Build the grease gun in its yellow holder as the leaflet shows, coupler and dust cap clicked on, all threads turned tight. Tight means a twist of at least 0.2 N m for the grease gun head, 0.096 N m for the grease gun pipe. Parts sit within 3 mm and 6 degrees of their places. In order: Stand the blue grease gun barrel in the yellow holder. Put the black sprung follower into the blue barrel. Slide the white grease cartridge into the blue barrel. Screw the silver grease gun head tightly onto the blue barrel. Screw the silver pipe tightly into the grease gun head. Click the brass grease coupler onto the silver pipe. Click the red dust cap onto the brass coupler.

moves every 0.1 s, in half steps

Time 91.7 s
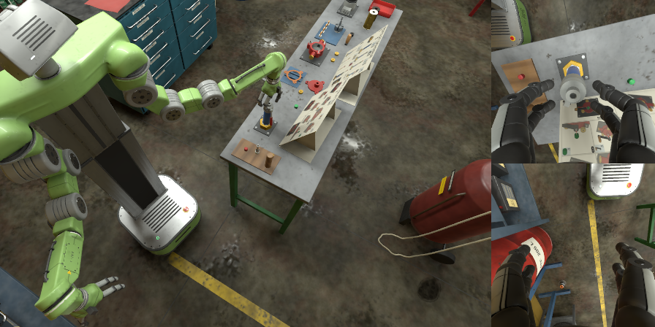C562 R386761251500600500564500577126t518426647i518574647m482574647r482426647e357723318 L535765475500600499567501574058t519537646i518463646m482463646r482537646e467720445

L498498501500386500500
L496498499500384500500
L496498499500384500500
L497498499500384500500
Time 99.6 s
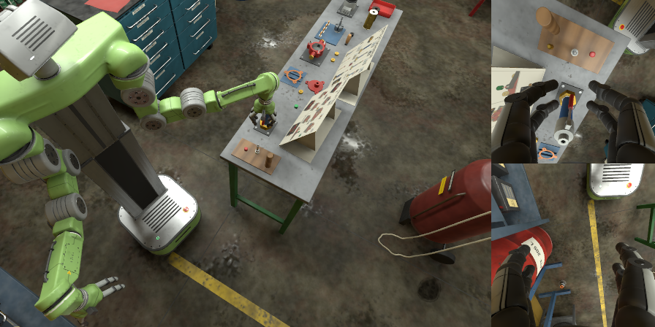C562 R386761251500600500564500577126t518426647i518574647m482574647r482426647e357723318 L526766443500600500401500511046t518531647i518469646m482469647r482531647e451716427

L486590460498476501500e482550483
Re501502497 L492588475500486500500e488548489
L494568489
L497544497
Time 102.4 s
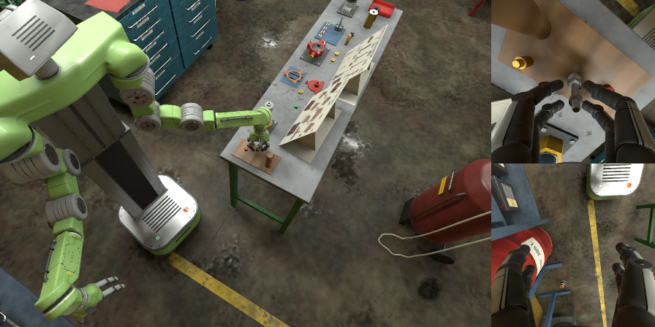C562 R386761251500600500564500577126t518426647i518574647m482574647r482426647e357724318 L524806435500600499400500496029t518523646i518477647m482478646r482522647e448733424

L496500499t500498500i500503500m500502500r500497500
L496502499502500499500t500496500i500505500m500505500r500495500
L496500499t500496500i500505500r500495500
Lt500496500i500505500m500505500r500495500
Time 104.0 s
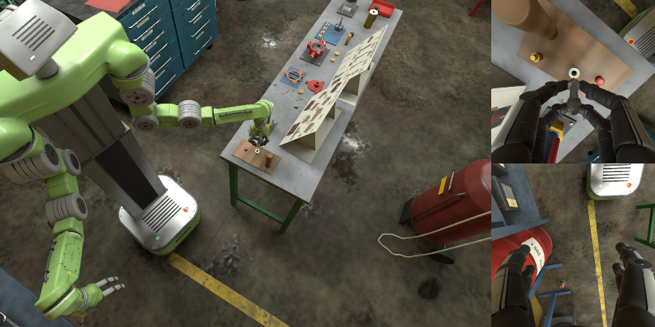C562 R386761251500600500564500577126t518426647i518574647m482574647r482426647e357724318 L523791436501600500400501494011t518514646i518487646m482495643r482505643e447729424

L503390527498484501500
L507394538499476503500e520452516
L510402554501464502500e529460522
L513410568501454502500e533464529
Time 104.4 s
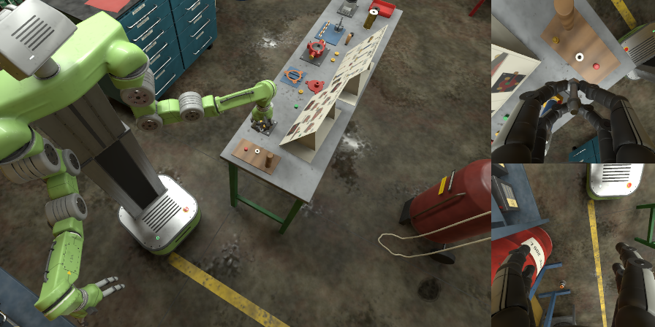C562 R386761251500600500564500577126t518426647i518574647m482574647r482426647e357724318 L525770445500600500404500473011t518514646i518487646m482495643r482505643e450719427

L514422580498446501500e536460536
L517436587500442500500
L516450592500438500500e538464544
L516462592500436500500e537474547
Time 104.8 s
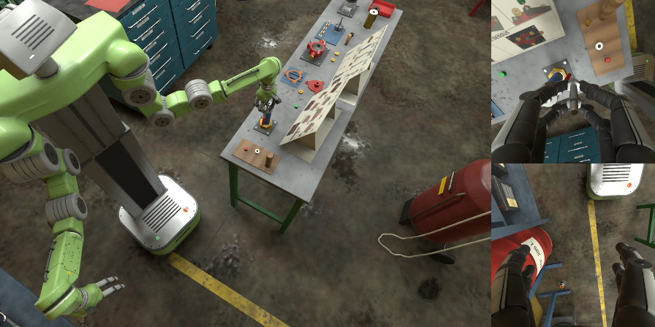C562 R386761251500600500564500577126t518426647i518574647m482574647r482426647e357724318 L529758463500600499424499435011t518514646i518487646m482495643r482505643e457711436

L515474588502440499500e535480547
L514486580502446499500e529482543
L507504552502464499500e518496528
L502514525501482497500e506508513
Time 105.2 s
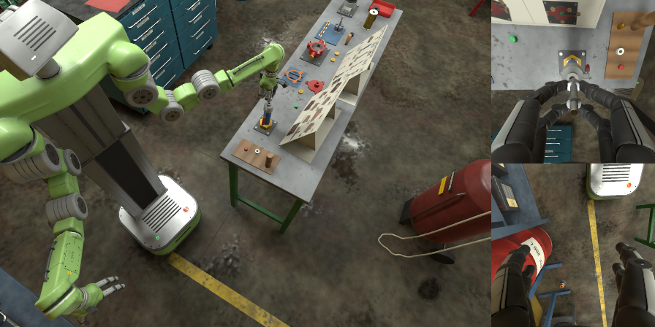C562 R386761252500600500564500577126t518426647i518574647m482574647r482426647e357724318 L532757477499600499449499414011t518513646i518487646m482495643r482505643e464707444

L498516507501494497500e501512502
Le500508500
L498500501
hold
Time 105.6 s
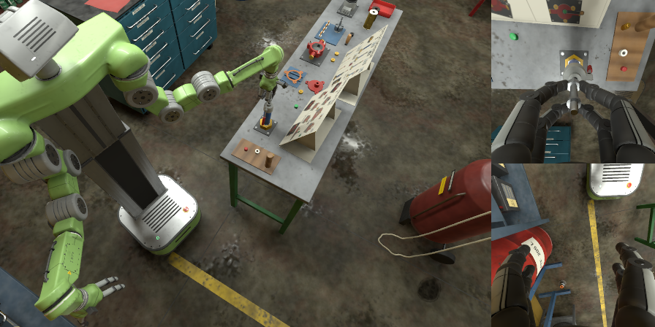C562 R386761251500600500564500577126t518426647i518574647m482574647r482426647e357724318 L532759478500600500450500413011t518513646i518487646m482495643r482505643e464709445

hold
hold
hold
hold
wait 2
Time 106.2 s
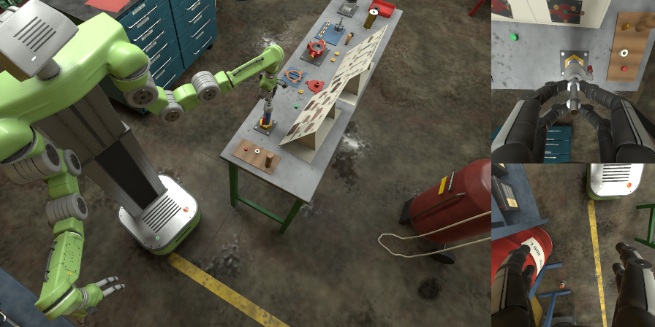C562 R386761251500600500564500577126t518426647i518574647m482574647r482426647e357724318 L532759478500600500450500413011t518513646i518487646m482495643r482505643e464709445

L496498499
L495498498
hold
hold
hold
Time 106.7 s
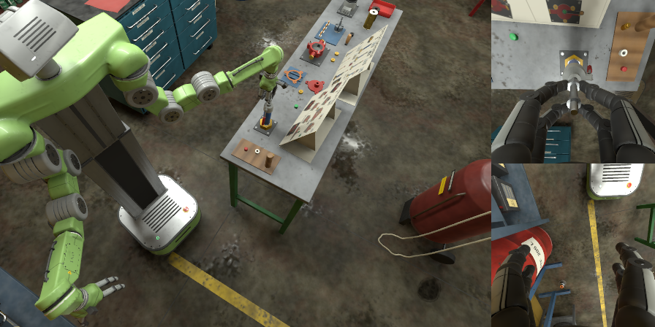C562 R386761251500600500564500577126t518426647i518574647m482574647r482426647e357724318 L532759478500600500450500413011t518513646i518487646m482495643r482505643e463709445

L493502498500498500500
L490506497499496503500
L491510499
L496512499
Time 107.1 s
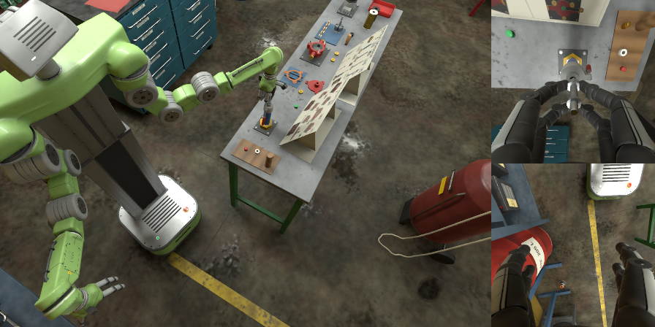C562 R386761251500600500564500577126t518426647i518574647m482574647r482426647e357724318 L531761477499600499452499412011t518513646i518487646m482495643r482505643e463709444

L498514501
L498512501500506500500
L499508504500530500500
L503502508499560498500
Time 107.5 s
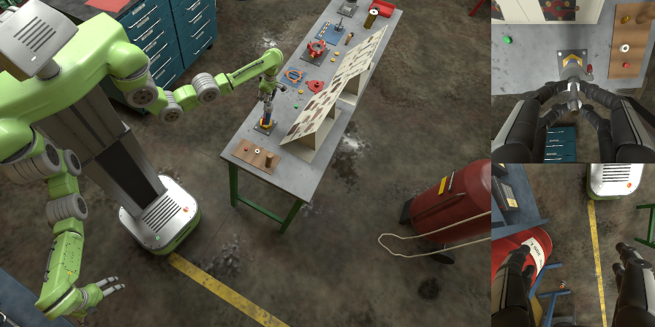C562 R386761251500600500564500577126t518426647i518574647m482574647r482426647e357724318 L532763478499600499440499420011t519513646i518487646m482495643r482505643e463711445

L505502509500588500500
L510500509502606499500
Re500498500 L513502506500614500500e517522507
L514502504500616500500
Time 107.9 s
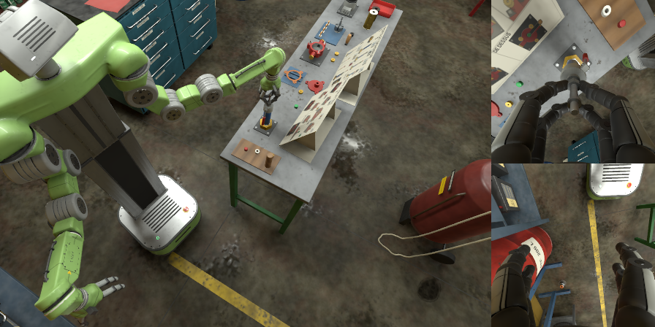C562 R386761251500600500564500577126t518426647i518574647m482574647r482426647e357724318 L535763480499600500401499483010t519513646i518487646m482495643r482505643e466714446

L513502500500616500500
L513502495500614500500
L512500492502616499500
L511502488502616499500
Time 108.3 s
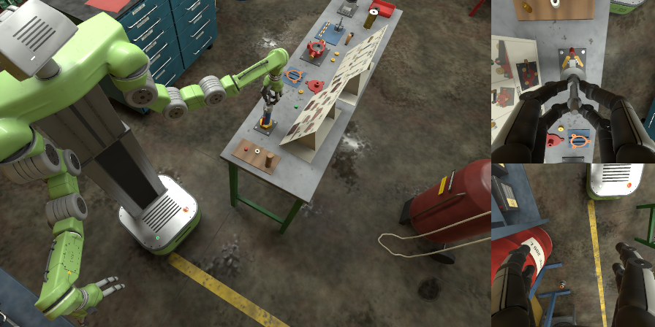C562 R386761251500600500564500577126t518426647i518574647m482574647r482426647e357724318 L538763479500600501421499562010t519513646i518487646m482495643r482505643e470716447

L508502487500616500500
L506502485500616500500
Re500498500 L501502483500616500500e504528492
L498502482500616500500
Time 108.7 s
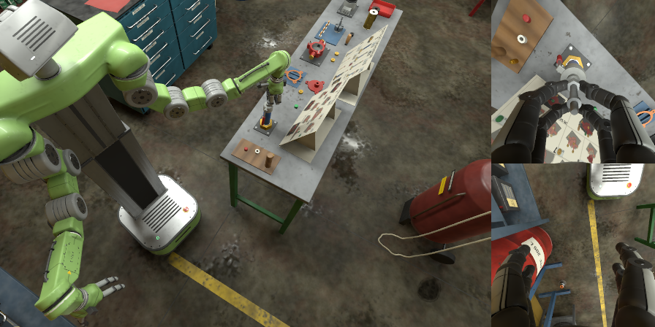C562 R386761251500600500564500577126t518426647i518574647m482574647r482426647e357724318 L540763475500600501493499600010t519513646i518487646m482495643r482505643e471720446

L494502483500616500500
L492502482500614500500
L488502483500614500500e492516490
L485502486500616500500
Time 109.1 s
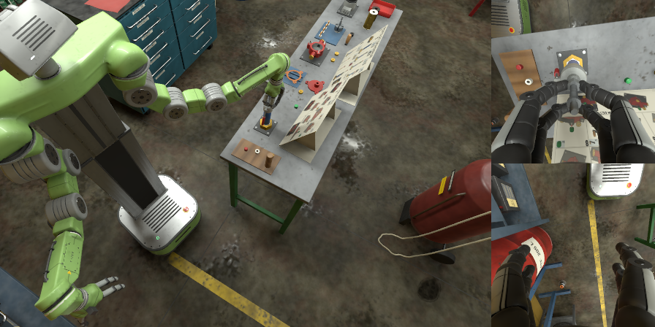C562 R386761251500600500564500577126t518426647i518574647m482574647r482426647e357723318 L539763472501600500569499573011t519513646i518487646m482495643r482505643e471724444

L482502491500616500500
L479502494500616500500
L478502497500616500500
L478502499500610500500
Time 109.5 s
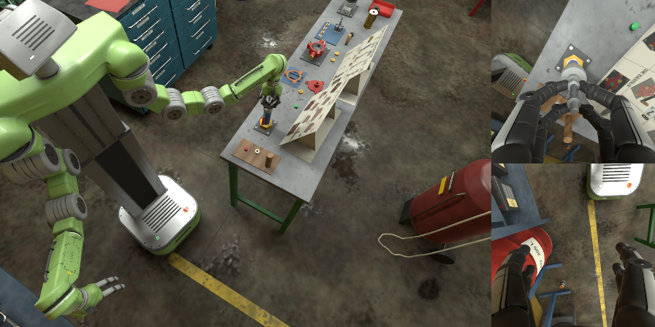C562 R386761251500600500564500577126t518426647i518574647m482574647r482426647e357723318 L535763471501600500600499498010t519513646i518487646m482495643r482505643e468728443

L482502502498594501500
L487500505498572501500
L489502504500544500500
L492502501500522500500
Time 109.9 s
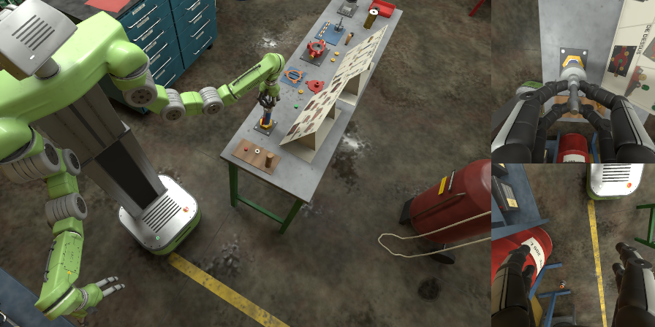C562 R386761251500600500564500577126t518426647i518574647m482574647r482426647e357723318 L533763471501600500589499454010t519514646i518487646m482495643r482505643e467729443

hold
L498502501498502501500
hold
L496502501500500500500
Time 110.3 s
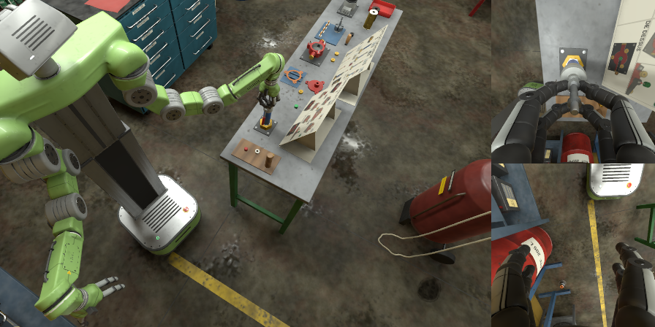C562 R386761251500600500564500577126t518426647i518574647m482574647r482426647e357723318 L533763471501600499588499452011t519514646i518487646m482495643r482505643e467729443

hold
hold
L497500499t500482491i500526487m500519489r500480489
Lt500494498i500510497m500507497r500493497e497482499
Lt500501500i500499500m500499500r500501500
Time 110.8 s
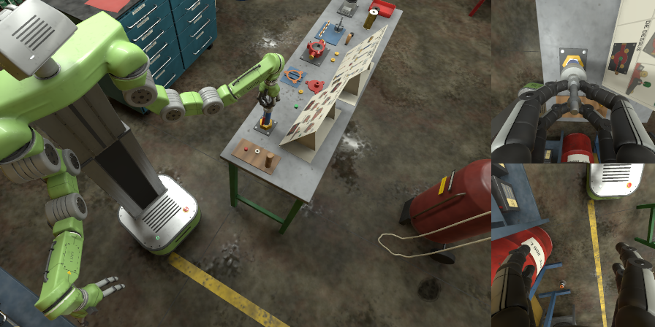C562 R386761251500600500564500577126t518426647i518574647m482574647r482426647e357723318 L533763471501600499588499452011t519514646i518487646m482494643r482505644e467728443

L496500501500494500500t500501500m500499500
L500500500500470500500t500501500i500498500m500499500r500501500
L506498498500440500500t500501500i500498500m500498500r500502500
L511496496500414500500t500505500i500494500m500493501r500507501
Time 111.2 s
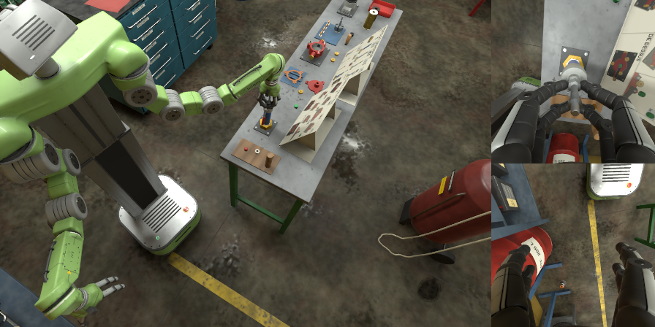C562 R386761251500600500564500577126t518426647i518574647m482574647r482426647e357723318 L534763471501600500596499472017t519517646i518485647m482492644r482507644e467727443

L514496497500398500500t500507500i500494500m500490502r500511502
L513496502499390498500t500507500m500490502r500511502
L513496506499388498500t500502500m500492501r500508501
L511496509500388500500t500498500m500495501r500505501
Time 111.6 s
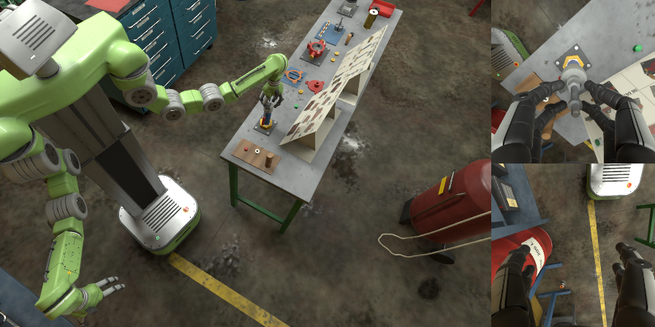C562 R386761251500600500564500577126t518426647i518574647m482574647r482426647e357723318 L537763471501600500588499547029t519524647i518479647m482482646r482518646e468723443

L510496511500390500500
L506496513500390500500
L503498516499388498500r500501500
L501496516501388497500m500499500r500501500
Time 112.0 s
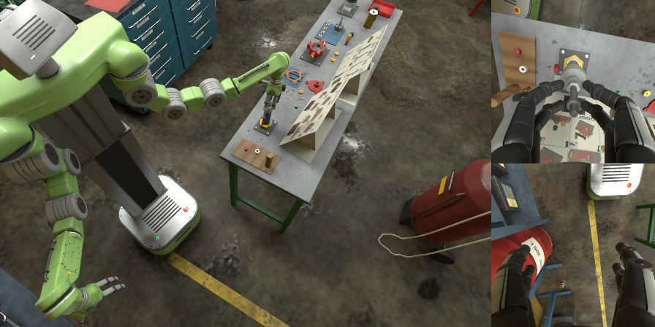C562 R386761251500600500564500577126t518426647i518574647m482574647r482426647e357723318 L539763474501600500527500596027t519521646i518479647m482479646r482521647e470717444

L497496516500390500500
L494496515500388500500
L493498515500388500500
L488498515500388500500
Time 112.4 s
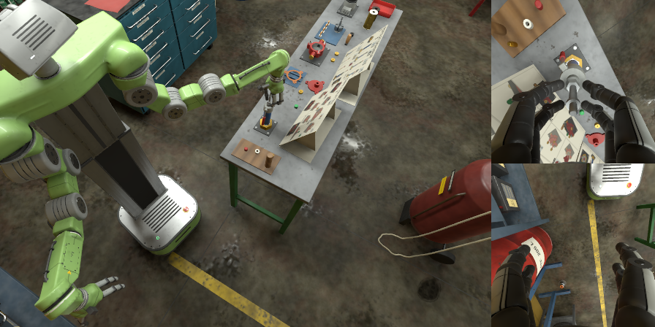C562 R386761251500600500564500577126t518426647i518574647m482574647r482426647e357723318 L539763477500600501448499586027t519521646i518479647m482479646r482521647e469712446

L485496511499388498500
L482496508499390498500e488494502
L481498506500390500500e490502501
L480498503500388500500e491508499
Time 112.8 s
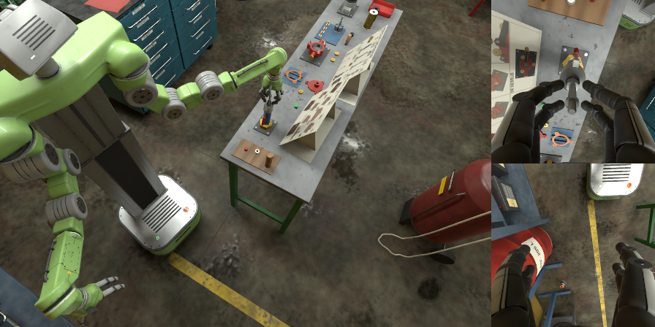C562 R386761251500600500564500577126t518426647i518574647m482574647r482426647e357723318 L537763479500600501405500531027t519521646i518479647m482478646r482521647e467710446

L480498498500392500500e489504498
L484496497500408500500e490506497
L487496498498430501500
L491498499497458499500
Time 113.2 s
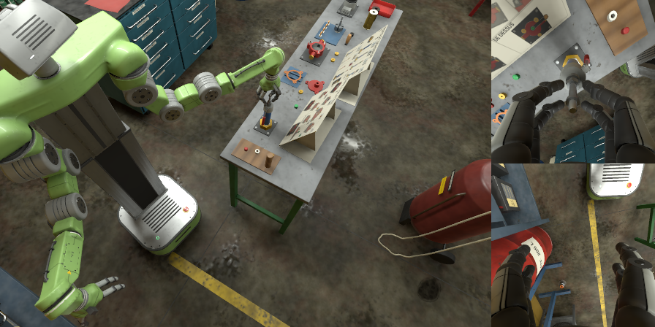C562 R386761251500600500564500577126t518426647i518574647m482574647r482426647e357723318 L533762479499600500410500456027t519521646i518479647m482478646r482521647e465711446

L495498498499478498500
hold
L496498499
hold
hold
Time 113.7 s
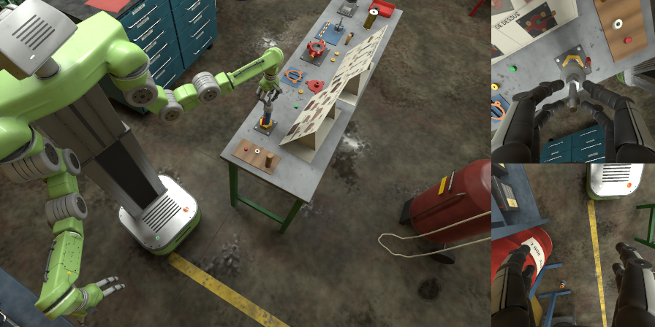C562 R386761251500600500564500577126t518426647i518574647m482574647r482426647e357723318 L533763479500600500415500448027t519521646i518479647m482478646r482521647e464710445

hold
L498498501t500495500i500505500m500505500r500495500
L500500500
Lt500495500i500505500r500495500
Lt500495500i500505500m500505500r500495500
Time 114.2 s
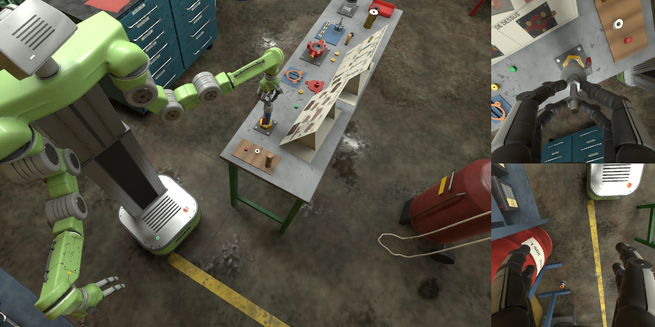C562 R386761251500600500564500577126t518426647i518574647m482574647r482426647e357723318 L533763479500600500415500448017t519516647i518483647m482483646r482517647e464710445

L496498499500500500500t500495500i500505500m500505500r500495500
Lt500501500i500505500r500495500
Lt500501500i500500499m500505500r500496500
L498498501t500490496i500514494m500511495r500489495
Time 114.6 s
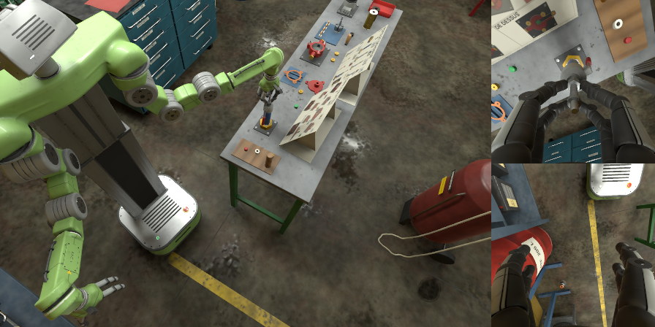C562 R386761251500600500564500577126t518426647i518574647m482574647r482426647e357723318 L533763479500600500415500448015t519516647i518485647m482488646r482512647e464710445

Lt500480491i500525487m500522488r500478488
L498498501500504500500t500474487i500535480m500529481r500470481
L501496502500530500500m500524485r500475484
L505496502500562500500i500533481r500476486
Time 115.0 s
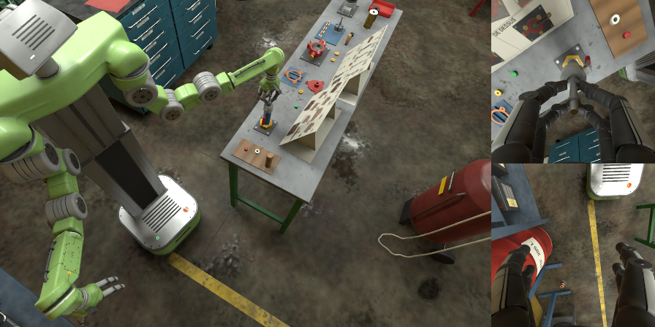C562 R386761251500600500564500577126t518426647i518574647m482574647r482426647e357723318 L534763479499600500408499461011t519513646i518487646m482495643r482505643e465710446

L511496502500592500500r500477486
L515496499500608500500t500477488m500523487
L516496497499616498500e518518502
Re501502497 L513496494499618498500e515522501
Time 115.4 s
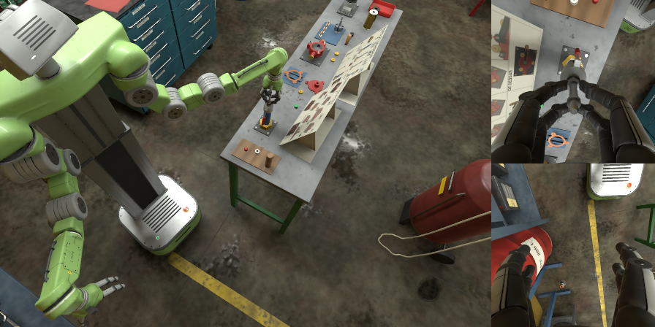C562 R386761252500600500564500577126t518426647i518574647m482574647r482426647e357724318 L537763479500600500407500537011t519513646i518487646m482495643r482505643e468713447

L511496488500618500500i500532483m500522487r500478487
L510498486502618499500
L507498485499618498500
L501498483500618500500t499478489i500532482
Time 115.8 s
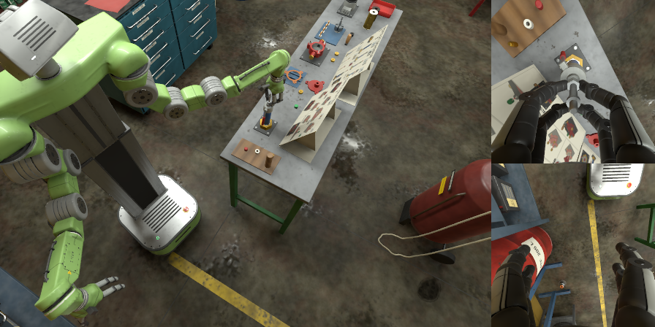C562 R386761251500600500564500577126t518426647i518574647m482574647r482426647e357724318 L540763477500600500467500594011t519513646i518487646m482495643r482505643e470716446

L498498482500618500500
L494498483500618500500i500531483m500521488
L492498482500618500500
L488498483500618500500
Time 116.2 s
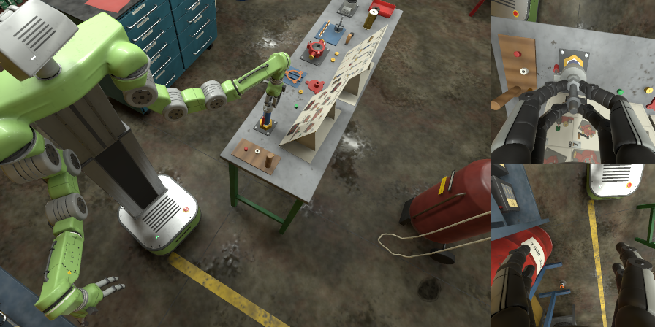C562 R386761251500600500564500577126t518426647i518574647m482574647r482426647e357724318 L539763473500600500550500586011t518513646i518487646m482495643r482505643e470721444

L485498486500618500500r500479488
L482498491500618500500e489510493
L479498494500618500500
L478498497500618500500
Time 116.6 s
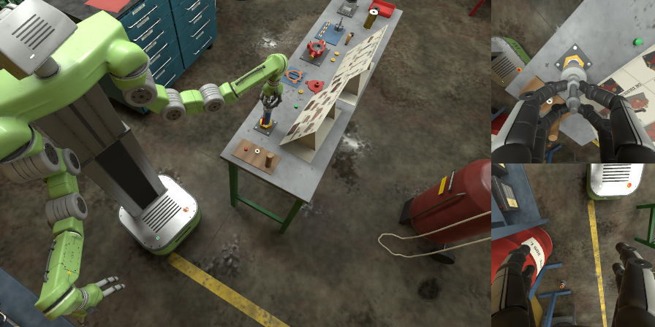C562 R386761251500600500564500577126t518426647i518574647m482574647r482426647e357723318 L536763471500600500598500518011t518513646i518487646m482495643r482505643e468724443

L479498501500618500500
L480498505500614500500
L483498506500596500500
L487498505500574500500
